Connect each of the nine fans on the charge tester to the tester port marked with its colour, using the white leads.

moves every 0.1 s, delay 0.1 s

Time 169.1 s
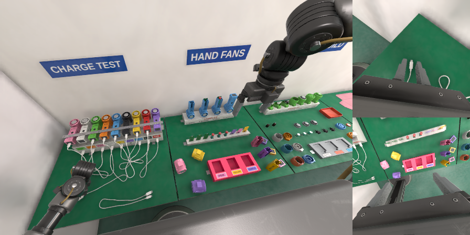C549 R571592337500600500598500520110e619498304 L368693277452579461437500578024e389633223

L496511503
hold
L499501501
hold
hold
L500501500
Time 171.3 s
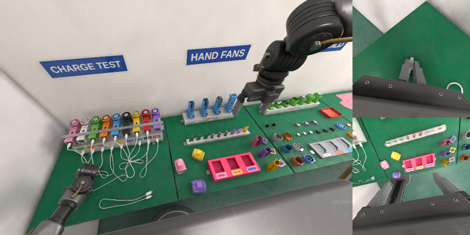C549 R571592337500600500598500520110e619498304 L366707278454579459433499574011e394635229

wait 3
L500495501
L500490501500501500500
L499483504500505500500
L499477507500511500500
L498474512500518500500
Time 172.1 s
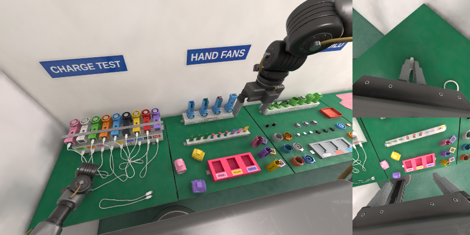C549 R571592337500600500598500520110e619498304 L366701280452579462437499577010e390634227

L498474516499524500500
L497474520499528500500
L496476522500529500500
L496479524500530500500
L497481525500530500500
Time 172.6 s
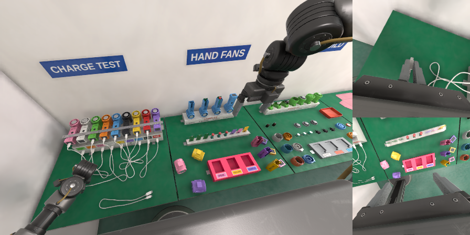C549 R571592337500600500598500520110e619498304 L365689288440579483473500596010e382629223

L497482526500530500500
L496483527500531499500
L496484527500530499500
L497485527500530500500
L496486529500530500500e493494493
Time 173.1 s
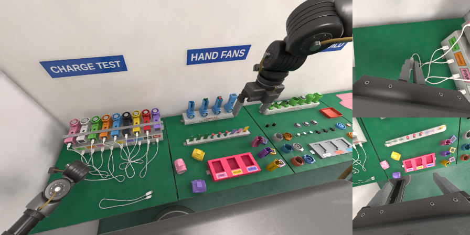C549 R571592337500600500598500520110e619498304 L363680302441579516527500596010e375623219

L496487529500531500500e496496495
L496488529500530500500e496497498
L497489530500530500500e493494504
L496488532500529499500e488489510
L496489533500530499500
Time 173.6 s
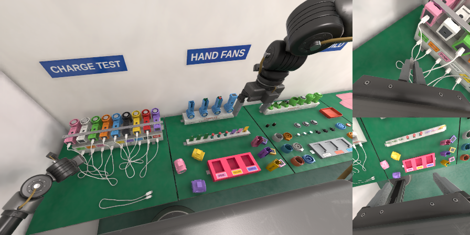C549 R571591337500600500598500520110e619498304 L361673319460579547577501564010e370618220

L496491533500528499500
L495493533500526500500
L495495531500521500500
L496496528500515500500
L497498521
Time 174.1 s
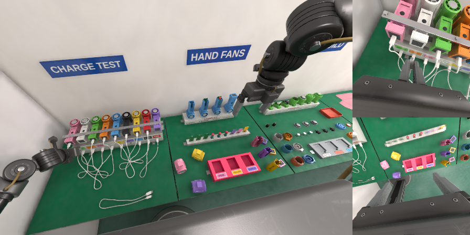C549 R571592337500600500598500520110e619498304 L358669335485579559597500524010e365612231

L498500514500502500500
L499500507
hold
hold
hold
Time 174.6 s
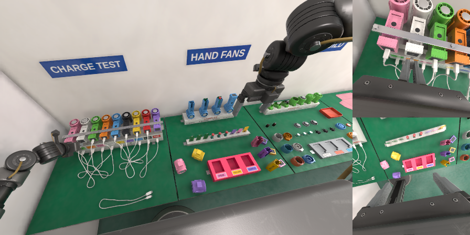C549 R571592337500600500598500520110e619498304 L357669341487579560598500520010e365612235

hold
L499500503
L498500505
L499499506
L499499505
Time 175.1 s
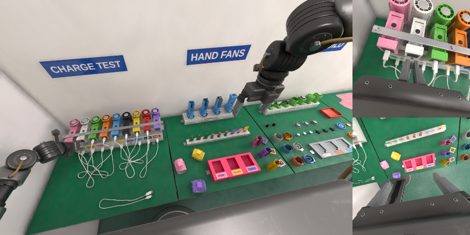C549 R571592337500600500598500520110e619498304 L357669342487579560598500520010e366613236

L499500506
L498500507
L498500510
L497500514
L496500516
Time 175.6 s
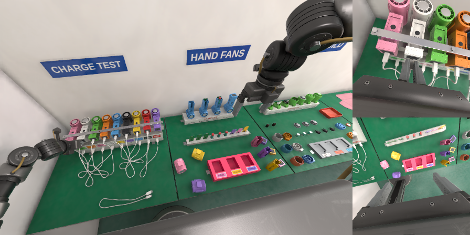C549 R571591337500600500598500520110e618498305 L356669345488580559598501520010e366613240

R499501504 L496500518
L496500519
R499501505 L496500520
L496500520
hold
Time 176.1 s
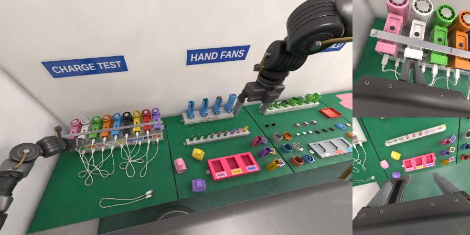C549 R572591337500600501598500520110e618498306 L356669347488581557598501520010e366612245

hold
L498500511
L499500506
R498502506 L500500502
L500500499
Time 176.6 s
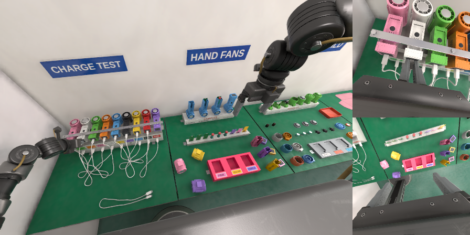C549 R572591337500600500598500520110e619498304 L356669345487580558598501520010e366612241

hold
R499500500 L500500499
hold
hold
hold
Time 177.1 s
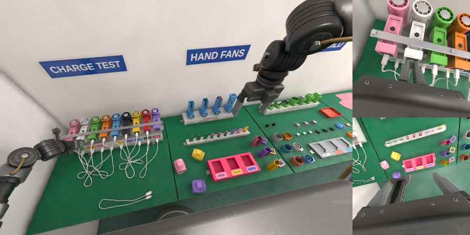C549 R571591337500600500598500520110e619498304 L356669344487579560598500520010e366613238

L500500498500500500514
L500500498
hold
L500500498
R501500499 L500500499
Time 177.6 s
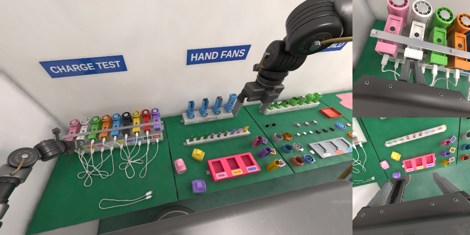C550 R571592337500600500598500520110e619498304 L356669344488579560598500520010e366613238

hold
hold
hold
L501499498
L502497493
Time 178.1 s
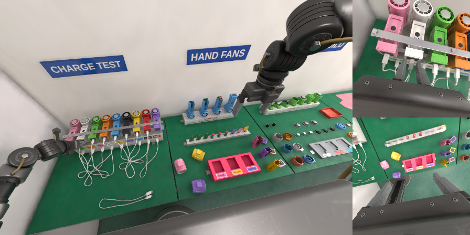C549 R571592337500600500598500520110e619498304 L356669344487579560598500520024e366613238

L506495485500501500500
L513493475500504500500
L523493467501508500500
L533496462501513500500
L542500461501517499488
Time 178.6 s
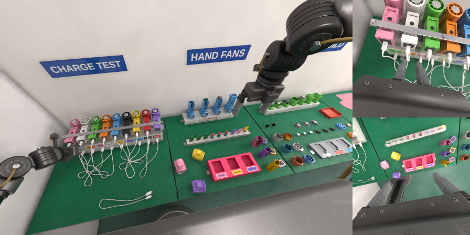C549 R571592337500600500598500520110e619498304 L366666331493579562600501510024e363611225

L547504462502520499500
L551508463502521500500e496493468
L552509465502521500500e499495474
L553511467501522499500
L554513469501522499500
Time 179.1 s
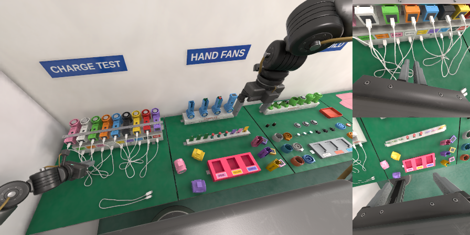C549 R571591337500600500598500520110e619498304 L389669314514577562597501477012e361608211

L555514470501522499500
L554515472502521498500
L555516472502522498500
L555518473501522499500
L554518474501522499500
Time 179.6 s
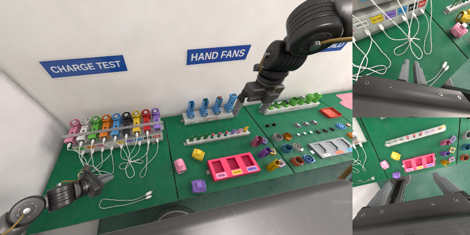C549 R571592337500600500598500520110e619498304 L418677299539575554581500441012e366612205

L553520475501522498500
L552522476501521498500
L550523478501521499500
L544522481501519499500
L535521485500516499500
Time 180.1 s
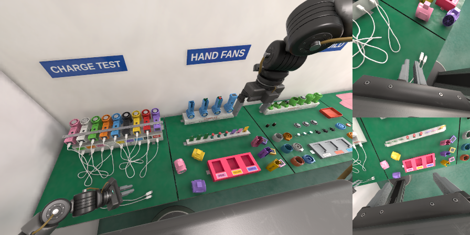C549 R571592337500600500598500520110e619498304 L445688287558573536553500415012e375621207

L524519489500510499500
L513515494
L505510497
hold
hold
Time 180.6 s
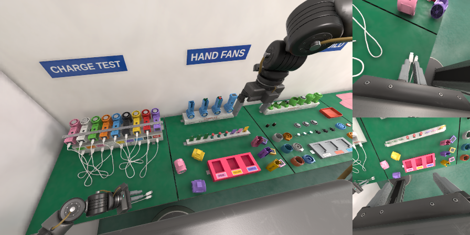C549 R571592337500600500598500520110e619498304 L454696283563572529542500409012e381627211

hold
L500500500
hold
L500503500
L499508501
L499513501
L499517501
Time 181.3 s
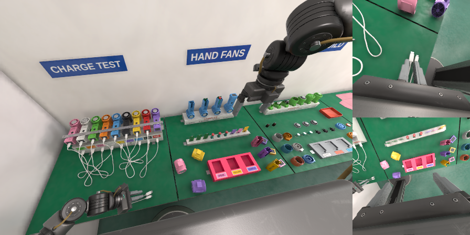C549 R571592337500600500598500520110e619498304 L454699283563572529542500409012e382628211

L500518500
L500516500
L500511500
L500507500
L500504500
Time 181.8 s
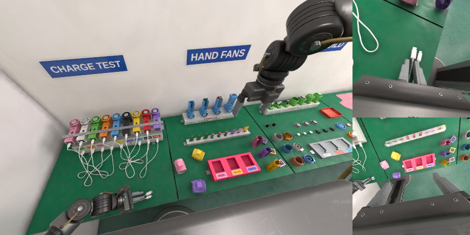C549 R571592337500600500598500520110e619498304 L454706283563572529542500409012e385630212

hold
hold
L500500500500500500488
hold
hold
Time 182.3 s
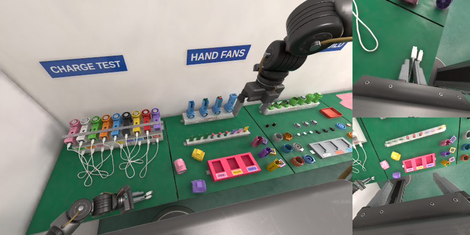C549 R571592337500600500598500520110e619498304 L454706283563572529542500409009e385630212

hold
hold
hold
L501499503
L501498507
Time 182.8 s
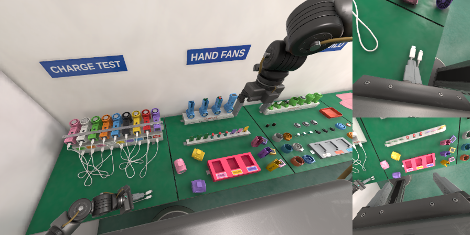C549 R571592337500600500598500520110e619498304 L454706283563572529542500409000e385630212

L501498514
L501499520
L502500523
L502500523
L501501517
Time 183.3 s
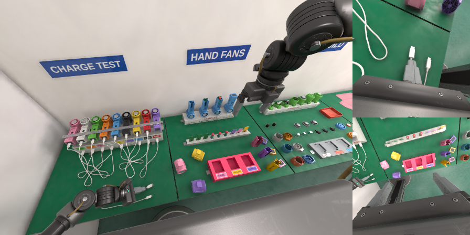C549 R571592337500600500598500520110e619498304 L455706293563572529542500409000e387632220

L500502510
L500501504
hold
L500500500
hold
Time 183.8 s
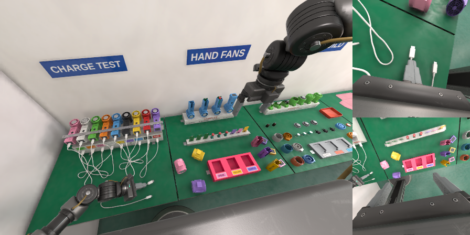C549 R571592337500600500598500520110e619498304 L455706296563572529542500409000e388633223

hold
hold
L500500500500500500527
hold
hold
hold
